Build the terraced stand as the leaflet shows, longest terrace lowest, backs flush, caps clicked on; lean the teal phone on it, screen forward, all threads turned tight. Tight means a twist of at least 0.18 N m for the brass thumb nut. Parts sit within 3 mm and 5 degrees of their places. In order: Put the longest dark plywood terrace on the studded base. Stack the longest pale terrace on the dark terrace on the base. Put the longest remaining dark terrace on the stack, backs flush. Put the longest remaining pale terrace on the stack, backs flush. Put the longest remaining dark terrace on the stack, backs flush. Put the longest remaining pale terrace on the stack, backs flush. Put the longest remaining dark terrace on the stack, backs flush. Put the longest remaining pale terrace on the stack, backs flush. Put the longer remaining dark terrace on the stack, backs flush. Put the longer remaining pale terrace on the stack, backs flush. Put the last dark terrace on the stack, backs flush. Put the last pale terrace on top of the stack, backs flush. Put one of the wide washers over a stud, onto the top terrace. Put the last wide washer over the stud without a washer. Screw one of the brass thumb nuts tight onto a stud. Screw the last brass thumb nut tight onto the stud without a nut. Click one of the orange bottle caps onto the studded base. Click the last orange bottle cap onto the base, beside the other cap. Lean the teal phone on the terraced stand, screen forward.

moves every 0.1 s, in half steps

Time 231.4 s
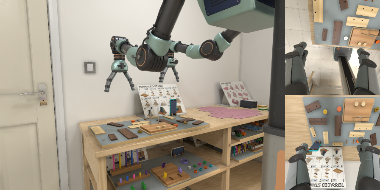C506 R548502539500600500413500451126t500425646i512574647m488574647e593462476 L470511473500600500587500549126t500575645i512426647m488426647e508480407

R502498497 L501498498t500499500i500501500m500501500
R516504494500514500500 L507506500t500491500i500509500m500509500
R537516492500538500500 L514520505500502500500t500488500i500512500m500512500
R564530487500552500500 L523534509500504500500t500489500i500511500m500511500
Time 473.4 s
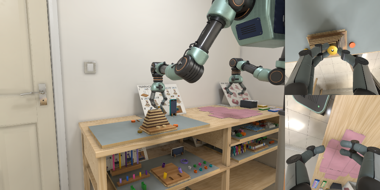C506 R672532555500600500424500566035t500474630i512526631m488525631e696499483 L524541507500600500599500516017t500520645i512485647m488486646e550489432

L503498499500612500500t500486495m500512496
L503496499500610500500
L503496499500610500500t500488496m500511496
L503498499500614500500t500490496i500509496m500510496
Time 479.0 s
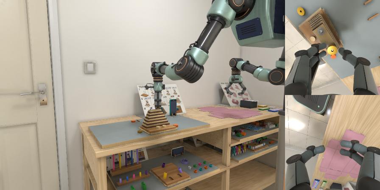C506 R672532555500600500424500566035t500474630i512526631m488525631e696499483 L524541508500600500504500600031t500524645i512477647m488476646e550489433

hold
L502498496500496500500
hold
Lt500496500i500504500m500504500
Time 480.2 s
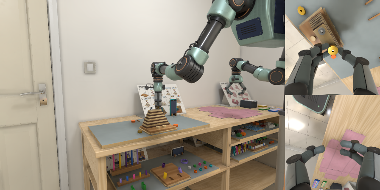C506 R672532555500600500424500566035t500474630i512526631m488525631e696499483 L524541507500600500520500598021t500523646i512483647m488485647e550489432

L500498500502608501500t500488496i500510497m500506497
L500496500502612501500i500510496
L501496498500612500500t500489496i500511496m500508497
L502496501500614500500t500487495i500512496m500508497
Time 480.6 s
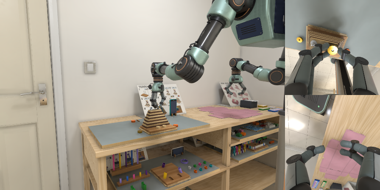C506 R672532555500600500424500566035t500474630i512526631m488525631e696499483 L524542507500600500584500554018t500520645i512485647m488486646e550489432

L502496501500612500500t500486494i500513495m500509496
L502496501500612500500
L503496499501612498500t500486495
L503496499501610498500
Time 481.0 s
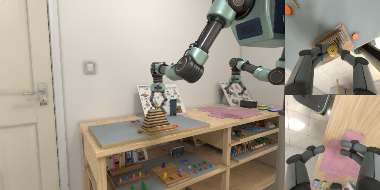C506 R672532555500600500424500566035t500474630i512526631m488525631e696499483 L524542507500600500597500475017t500520645i512485647m488486646e550489432

L504496500500610500500
L504496500500612500500
L504496500500614500500t500488495i500512495m500508497
L504496500500612500500t500487495i500513495m500509497
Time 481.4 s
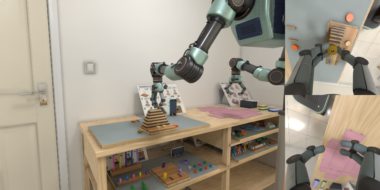C506 R672532555500600500424500566035t500474630i512526631m488525631e696499483 L524542507500600500549500413017t500520645i512485647m488486646e550489433

L505496498500612500500
L505496498500612500500
L505496498500614500500
L504496497500612500500
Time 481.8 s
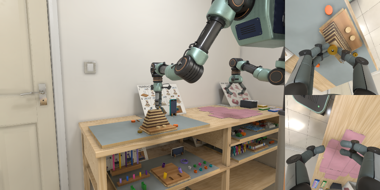C506 R672532555500600500424500566035t500474630i512526631m488525631e696499483 L524542508500600500469500405017t500520645i512485647m488486646e550489433

L504496495500610500500
L504496495500610500500
L504496497498612499500t500488496i500512496m500508497
L504496497500612500500t500486495i500513495m500509496
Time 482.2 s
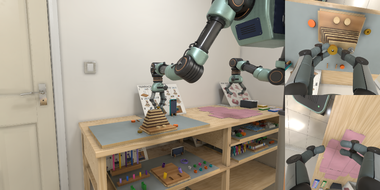C506 R672532555500600500424500566035t500474630i512526631m488525631e696499483 L524542508500600500409500458017t500520645i512485647m488486646e550489433

L504496497500610500500
L503496495499610502500
L502496496499612502500m500509497
L502496496500612500500
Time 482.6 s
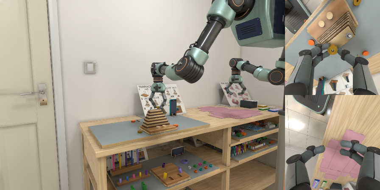C506 R672532555500600500424500566035t500474630i512526631m488525631e696499483 L524542508500600500407500538017t500520645i512485647m488487646e551489433

L502494496500608500500
L499496497500604500500t500488495i500512495m500508497
L501496498500566500500t500486495i500513495m500509497
L501496498502526501500t500488496i500512496m500508497
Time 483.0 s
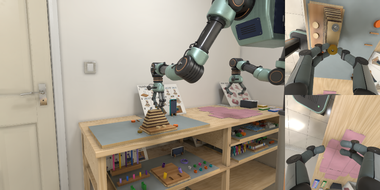C506 R672532555500600500424500566035t500474630i512526631m488525631e696499483 L524542508500600499451500587017t500520645i512485647m488487646e550489433

Lt500489496i500511496m500507497
Lt500491497i500510497m500505498
Lt500492497i500508497
L501496498500498500500t500497499i500503499m500502499
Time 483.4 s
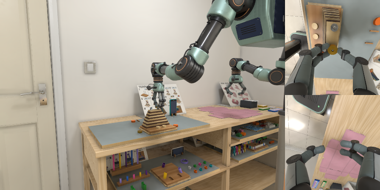C506 R672532555500600500424500566035t500474630i512526631m488525631e696499483 L524542507500600500452500588018t500520645i512484647m488486646e550489432

L501494498500490500500t500501500i500499500m500499500
L501494498500452500500t500502500i500498500m500498500
L501496498500410500500t500503500i500497500m500497500
L503498499500390500500t500504500i500496500m500497500
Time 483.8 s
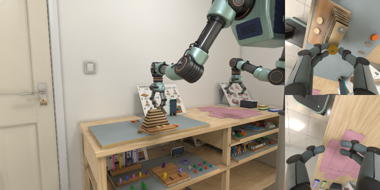C506 R672532555500600500424500566035t500474630i512526631m488525631e696499483 L524541507500600500419500559024t500523646i512482647m488483646e550489432

L503498499500386500500i500494500m500493500
L503498499500386500500t500501500
L503498499500386500500t500499500
L503498499500386500500
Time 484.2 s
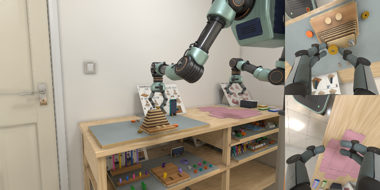C506 R672532555500600500424500566035t500474630i512526631m488525631e696499483 L524541508500600500402500480031t500525646i512477647m488477647e550489433

L502498496500386500500
L502498496500386500500
L501498498500386500500
L503498499500386500500
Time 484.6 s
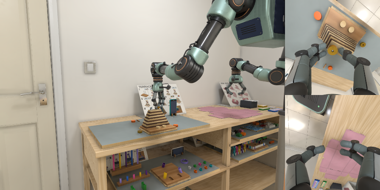C506 R672532555500600500424500566035t500474630i512526631m488525631e696499483 L524541507500600500449500414031t500524646i512476647m488476647e550489433

L503498499500384500500
L503498499500384500500
L501498498500386500500
L501496498500384500500
